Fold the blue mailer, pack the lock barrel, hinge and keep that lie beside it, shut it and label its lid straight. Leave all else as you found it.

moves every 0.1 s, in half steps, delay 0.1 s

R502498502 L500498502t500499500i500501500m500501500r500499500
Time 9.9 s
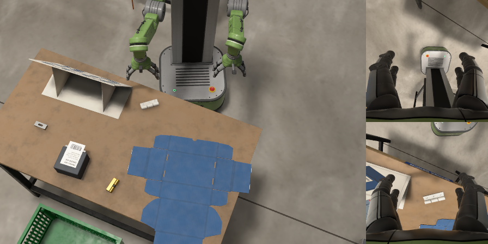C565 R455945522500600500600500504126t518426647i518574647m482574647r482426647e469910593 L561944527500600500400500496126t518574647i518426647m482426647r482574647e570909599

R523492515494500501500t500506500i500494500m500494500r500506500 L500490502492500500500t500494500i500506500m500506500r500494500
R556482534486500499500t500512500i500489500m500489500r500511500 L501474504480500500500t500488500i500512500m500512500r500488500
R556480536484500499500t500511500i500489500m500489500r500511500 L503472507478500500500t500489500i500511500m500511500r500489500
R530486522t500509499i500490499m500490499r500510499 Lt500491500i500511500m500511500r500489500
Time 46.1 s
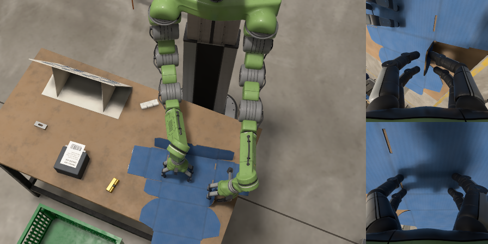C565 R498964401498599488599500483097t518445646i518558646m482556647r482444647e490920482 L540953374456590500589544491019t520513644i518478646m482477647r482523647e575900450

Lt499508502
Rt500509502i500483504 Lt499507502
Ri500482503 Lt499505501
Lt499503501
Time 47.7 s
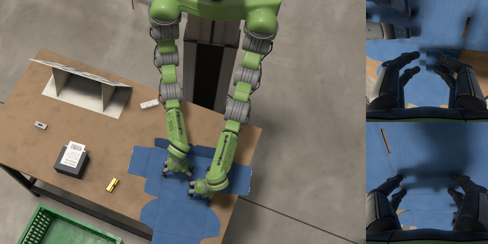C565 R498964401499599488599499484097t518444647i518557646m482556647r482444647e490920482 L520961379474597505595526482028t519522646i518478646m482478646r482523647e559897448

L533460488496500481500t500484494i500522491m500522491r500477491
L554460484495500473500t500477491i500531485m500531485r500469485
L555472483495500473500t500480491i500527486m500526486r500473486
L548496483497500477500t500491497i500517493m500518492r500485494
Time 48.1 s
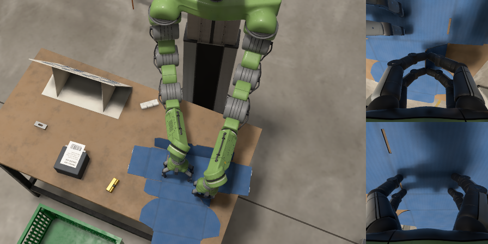C565 R498964401498599488599499483097t518444647i518557646m482556647r482444647e490920482 L528952377489599501598511481000t519502639i518494640m482495640r482505640e559893448

Ri500480503 L542514482500500482500t500502502i500508498m500508498r500493498
Ri500479503 L541522480499500484500i500509497m500509497r500493497
L530528482t500497499i500513495m500513494r500489495
Rt500507502 L517532487i500512496m500512495
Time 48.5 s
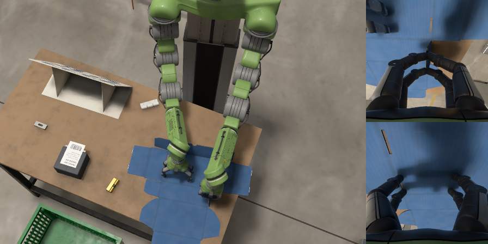C565 R498964401498599487598499483097t518444647i518557647m482556647r482444647e490921482 L535949375499600499598501481000t519505641i518495640m482495641r482506641e559891447

Ri500479503 L506534489t500500501i500505499m500505499r500494498
Ri500479502 Lt500504502i500499502m500499502r500500501
Rt501508501 Lt500507503i500494504m500494503r500505503
hold
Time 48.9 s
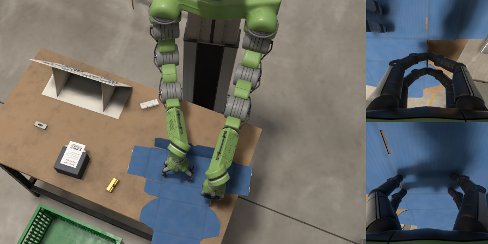C565 R499964401498599487598499483097t518443647i518556647m482556647r482444647e490921482 L536949374499600498598501482000t519509643i518495641m482495641r482507641e560891447

R496554507
Rt501509501i500480502 L497510493498500500500t500498500i500502500m500502500r500497500
L499498506485500501500i500505499m500504500r500495499
L502494519473500505500t500503502i500497502m500495503r500504502
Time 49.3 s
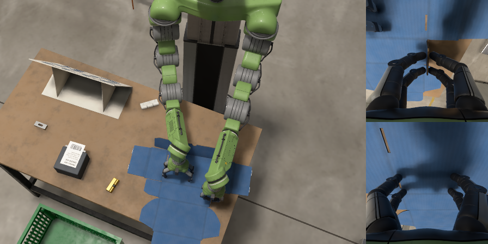C565 R499964401499599488599499484097t519442647i518556646m482556647r482444647e490920482 L536953374499600496598500481002t519510644i518492644m482492643r482509644e560895449

Rt499510501 L504494529468500506500t500500502i500494502
L507496534470500506500i500494502r500505502
L507502536t500497501
L507510536498500500500t500496501
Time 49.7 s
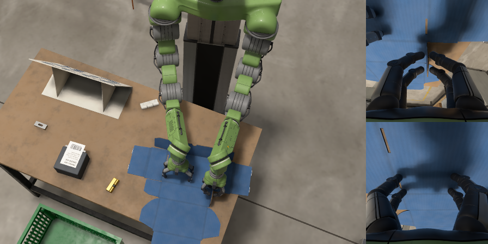C565 R499964401499599488599499484097t519443647i518556646m482556647r482444647e490920482 L538952381495597476598500481008t519510646i518487646m482486646r482514646e564909466

Rt499510501 L504516531513500497500t500495500
Ri500481503 L503520523519500496500t500495499
L500512510515500497500t500490495i500514494m500515494r500485494
L500506500t500498500i500502500m500502500r500498500
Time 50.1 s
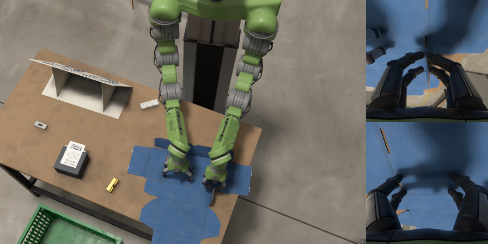C565 R499964401499599488599499484097t519443647i518556646m482556647r482444647e490920482 L539954387497599485598500481000t519503645i518489645m482489645r482512645e564909467

Rt499510501 Li500502501m500502501r500497501
R499502496500500500500 Li500501502m500495502r500505502
Li500503501r500503501
L498502498i500505500
